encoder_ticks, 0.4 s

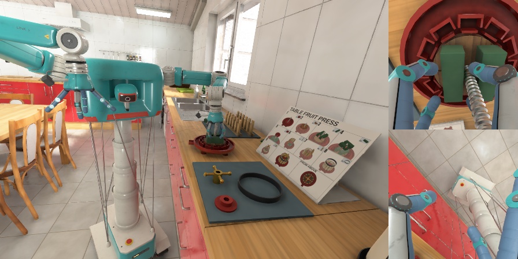R joints 102 74 -83 122 110 -84 -95, 373 -240 246, 1 1 -100, -95 31 0, 62, tips 0 -38 123, 95 0 110, 0 38 123, -95 0 110. L joints 70 69 -73 108 -97 84 -120, 447 332 96, 4 11 -99, -99 -11 -5, 57, tips 0 36 123, 35 0 123, 0 -35 123, -36 0 123. Torso joints 531. Base. Camera 1059 -322 416, -73 60 -32, 62 78 8
3203,2887,1100,3433,3303,1095,971,62,0,-38,123,95,0,110,0,38,123,-95,0,110,2841,2838,1214,3276,943,3000,688,57,0,36,123,35,0,123,0,-35,123,-36,0,123,531,0,0,2048

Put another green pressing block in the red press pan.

3203,2887,1100,3433,3303,1095,971,62,0,-37,123,96,0,109,0,38,123,-97,0,108,2874,2854,1236,3283,981,3037,683,59,0,37,123,36,0,123,0,-37,123,-36,0,123,531,0,0,2048
